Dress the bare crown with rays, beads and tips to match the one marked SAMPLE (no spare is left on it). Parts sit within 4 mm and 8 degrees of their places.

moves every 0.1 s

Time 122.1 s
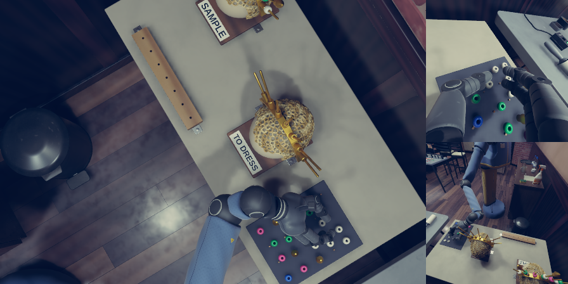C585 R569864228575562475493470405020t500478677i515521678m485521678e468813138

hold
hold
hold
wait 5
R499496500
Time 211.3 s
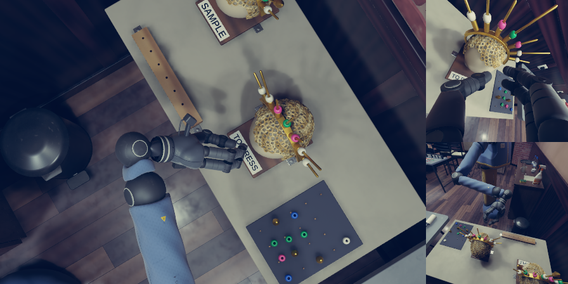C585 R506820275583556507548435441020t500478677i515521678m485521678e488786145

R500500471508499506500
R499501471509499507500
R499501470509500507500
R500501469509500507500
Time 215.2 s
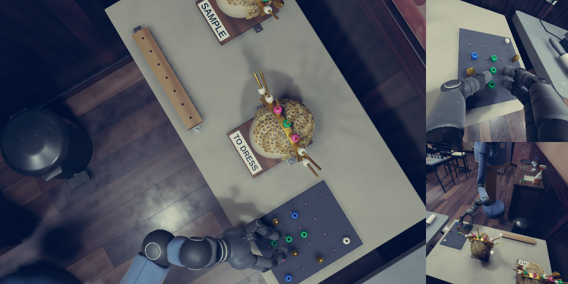C585 R536865216579561503527470409020t500478677i515521678m485521678e409849123

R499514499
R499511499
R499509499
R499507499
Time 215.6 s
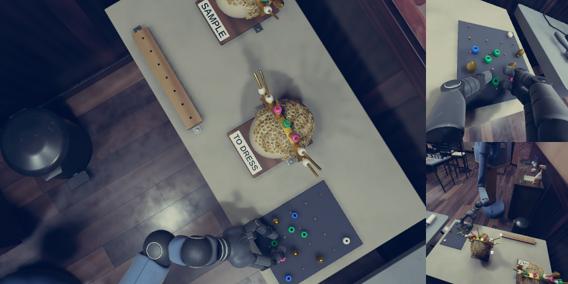C585 R535871216578562503526471408020t500478677i515521678m485521678e406849123

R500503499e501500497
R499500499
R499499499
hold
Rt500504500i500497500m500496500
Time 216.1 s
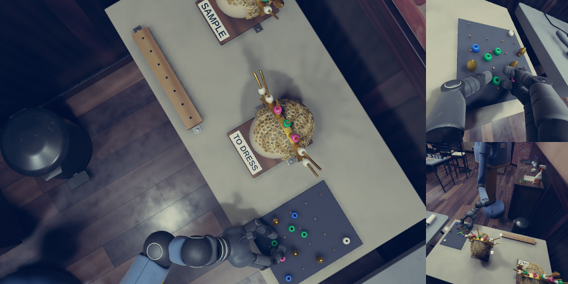C585 R535872216578562503526471408020t500478676i515521678m485521678e407849122

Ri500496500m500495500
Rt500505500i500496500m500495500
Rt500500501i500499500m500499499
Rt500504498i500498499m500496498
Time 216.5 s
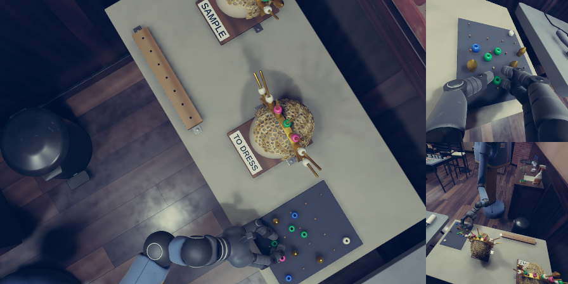C585 R535872216578562503526471408014t500481677i515517678m485518679e407850122

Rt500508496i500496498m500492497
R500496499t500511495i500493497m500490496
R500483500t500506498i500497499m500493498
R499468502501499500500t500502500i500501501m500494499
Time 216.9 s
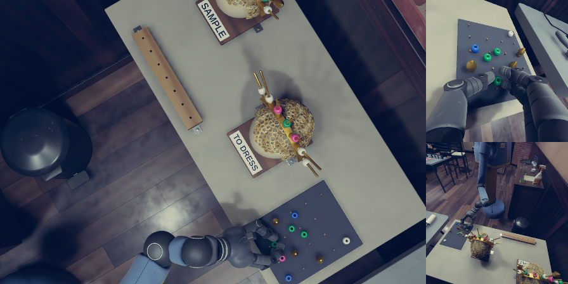C585 R536870216578562503527471408009t500484675i515512675m485519678e407849122

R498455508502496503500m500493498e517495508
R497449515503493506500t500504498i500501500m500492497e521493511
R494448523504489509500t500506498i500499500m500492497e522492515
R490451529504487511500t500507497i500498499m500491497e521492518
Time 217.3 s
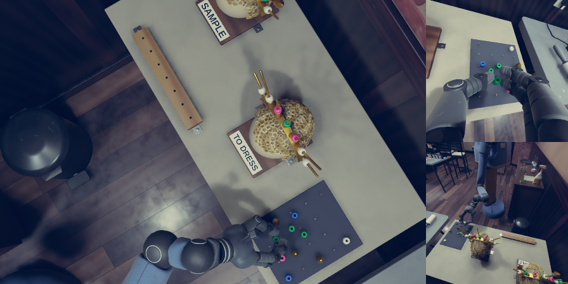C585 R534851222573567513537477410010t500483676i515514676m485518678e414847126

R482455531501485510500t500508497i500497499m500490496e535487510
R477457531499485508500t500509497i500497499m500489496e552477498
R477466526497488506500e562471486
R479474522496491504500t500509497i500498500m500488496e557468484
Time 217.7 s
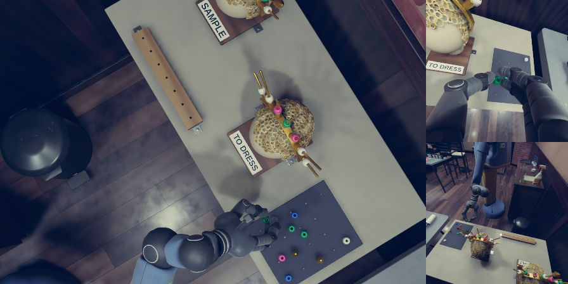C585 R526835235562575525556481419008t500484676i515511675m485518678e437837122

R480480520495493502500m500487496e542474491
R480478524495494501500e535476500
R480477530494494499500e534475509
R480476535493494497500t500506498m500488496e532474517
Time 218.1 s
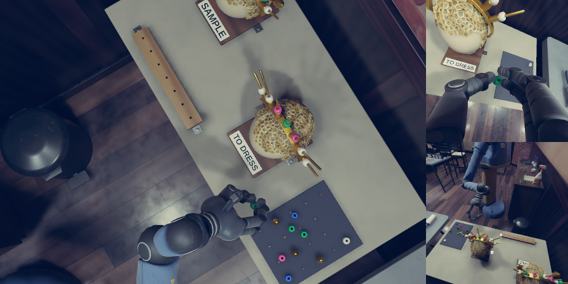C585 R518828245560576524562474426006t500485675i515510676m485519679e461821117

R482476541492495495500t500505498i500501500m500489496e530472526
R483476546491496493500t500504499i500502501e528470536
R485475550491497491500t500503499m500490497e528466545
R486476550492497491500m500489496e519471550
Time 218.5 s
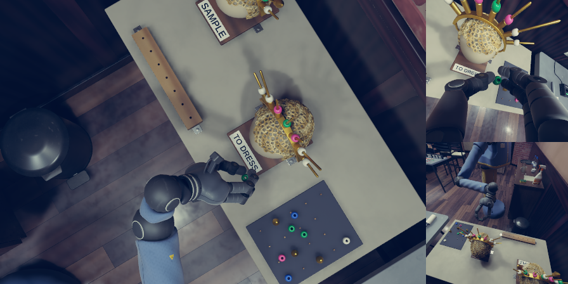C585 R512820263568572516561457433008t500484676i515511676m485519679e479802130

R487476549492497491500i500501500m500491497e508480550
R487477546493497492500i500502500e498489548
R487479544493497492500t500504499m500491497e493493547
R488480543493498492500i500501500m500490496e491494547
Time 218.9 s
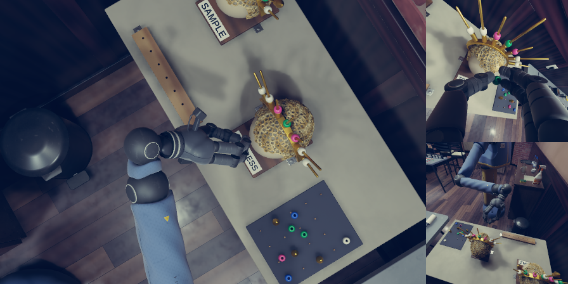C585 R508811281577563509555441441009t500484676i515513676m485518679e483791150

R489480542493498492500t500505498i500499500e489494547
R489481540493497493500e487494545
R489481539493497493500e486492545
R490482538494498493500t500506498e488487544
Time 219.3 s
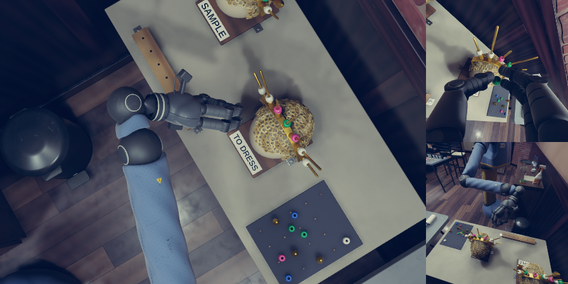C585 R504803298584554504548429449009t500483676i515512676m485518679e480786170

R490481538494498492500e489482544
R491481536494498492500e490479543
R492484529495498494500
R494488521496499496500
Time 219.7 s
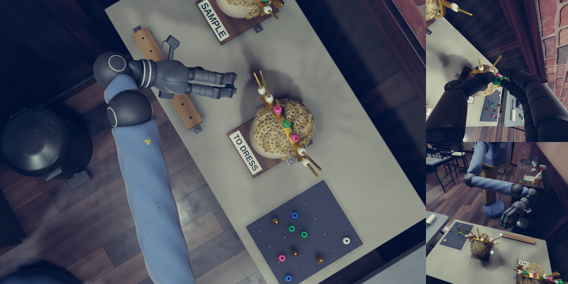C585 R501796313589545501541419457009t500483676i515512676m485518679e476778187

R496492511498499498500t500504498i500501500m500491497
Rt500502499i500503501m500493498
Rm500494498
hold
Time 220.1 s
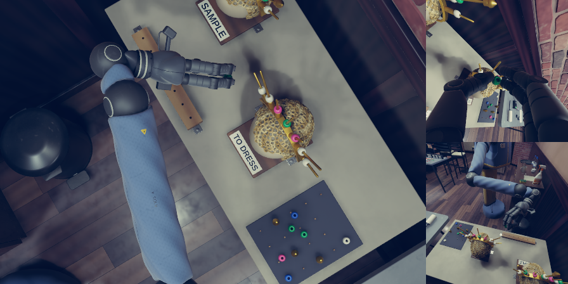C585 R500795317590543500539418459011t500482676i515514677m485518679e475776191

Rt500504499m500493498
hold
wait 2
R510498504
R521497509
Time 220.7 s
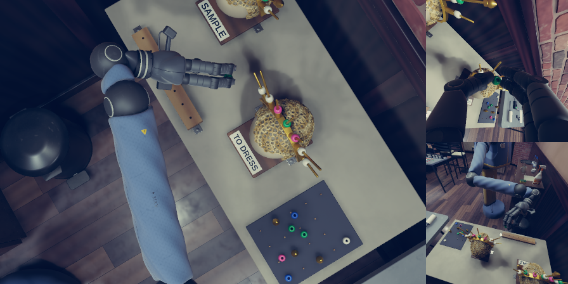C585 R502795317590543501540418459011t500482677i515514677m485518679e475775191

R530496512
R530497513500500500500t500505498i500499499m500493497
R527497511m500492497
R520497508500500500500t500506498i500498499
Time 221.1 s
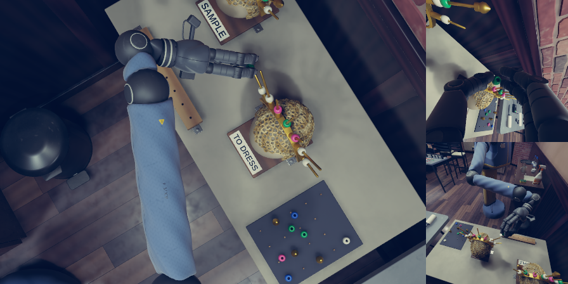C585 R515795323590543499539418459010t500483677i515514676m485518679e475771194

R511498503t500508497i500498499m500490496
R505501499t500509497i500496499m500489496
R501502496t500506498i500499500m500491497
R501502496t500502499i500502501m500493497
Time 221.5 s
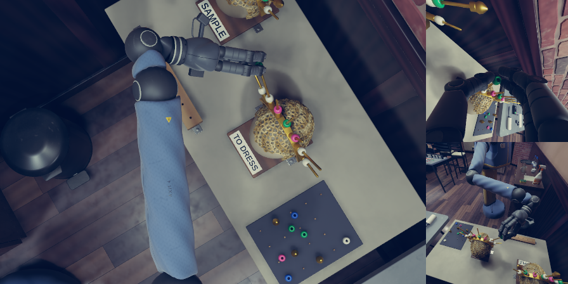C585 R518795323590543499539418459008t500484676i515511676m485518679e475770194

R500503496
R501503496i500503501
R500503496t500504499m500494498
R501502496t500505498m500494498
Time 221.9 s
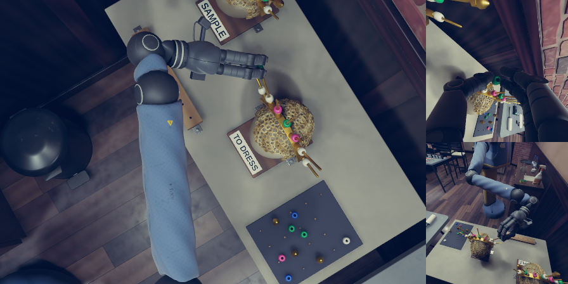C585 R519798322590543500539418459011t500482677i515514677m485517678e476771193

R500501497i500499500
hold
Rm500493498
hold
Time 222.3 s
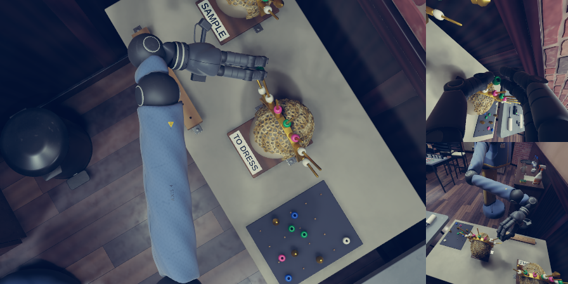C585 R519798322590543500539418459010t500483676i515513677m485518678e476771192

R499499498
R502505493
R505513488
R507519485
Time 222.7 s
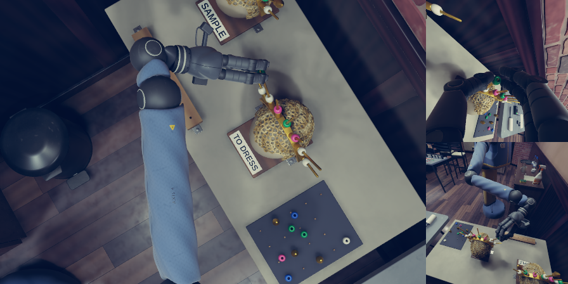C585 R520800320590543500539418459010t500483676i515513677m485518679e477772190

R508521485
R507522484
R506521485
R505516487
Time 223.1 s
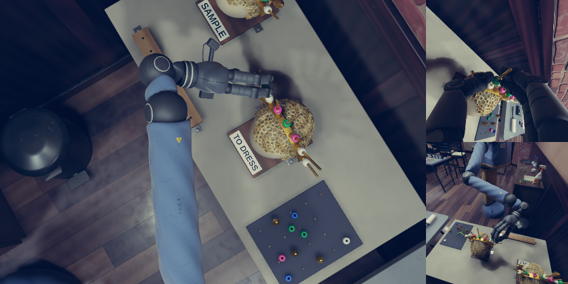C585 R524811314590543500539418459010t500483676i515513677m485518679e479775184

R504511490
R502505494
R500500498
hold
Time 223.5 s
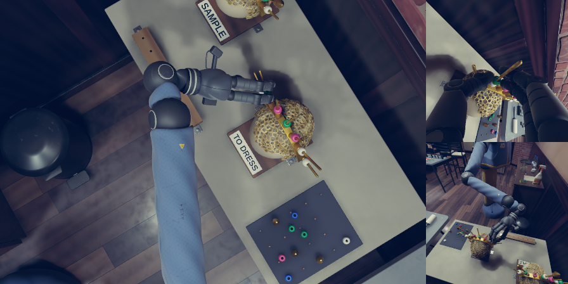C585 R525815311590543500539418459010t500483676i515513677m485518679e480776182

hold
Rt500502500m500496499
Rt500501500m500499500
Rt500498500i500502500m500502500
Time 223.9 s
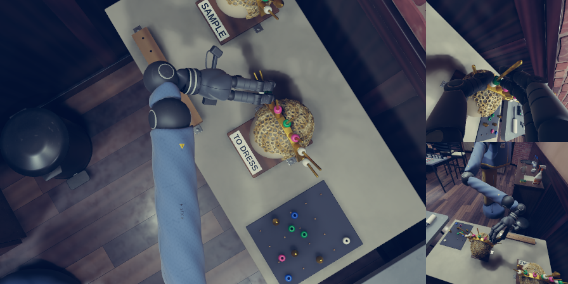C585 R525815311590543500539418459011t500482677i515513677m485518679e480776182

Rt500497500i500503500m500503500
Rt500496499i500505500m500504499
Rt500496500i500506501
Rt500497500i500506501
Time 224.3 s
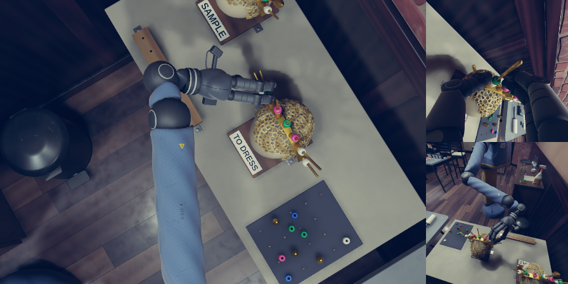C585 R525815312590543500539418459019t500478676i515518677m485522678e480776182

hold
hold
Rt500499500i500502500
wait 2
R491491491t500502500i500499500m500498500
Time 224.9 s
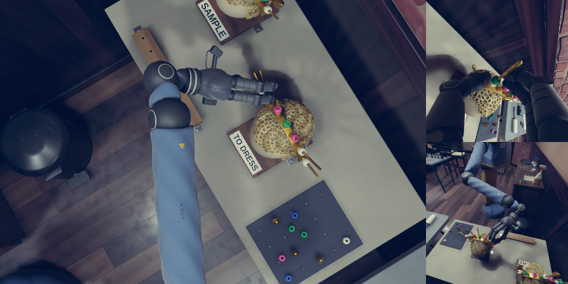C585 R525815312590543500539418459024t500476676i515522678m485523678e480776182

R482483482t500506498i500496499m500495498
R477478476t500501500i500499500m500498500
R479479472t500504499i500497499m500496499
R490489465502500501500t500500501i500501500m500500501
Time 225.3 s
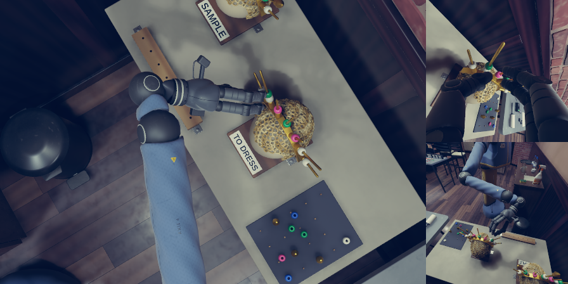C585 R517808303590544501540418459018t500479676i515520677m485520677e483777174

R503499459504500503500t500498501i500501501m500501501e516503459
R512507458505500504500i500501501e517500455
R516510460506500503500e515499457
R516511463505500502500m500501500e512500460
